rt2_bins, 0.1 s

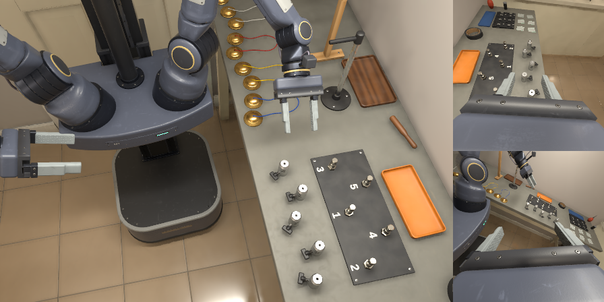R 378 -108 323, 0 90 -43, 88 21 43, 110. L 371 400 200, 82 -13 -55, -14 -99 2, 56. Camera 813 110 976, -48 11 -87, 25 97 -2

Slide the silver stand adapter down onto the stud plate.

0 128 128 128 128 128 128 0 136 127 117 130 127 136 125
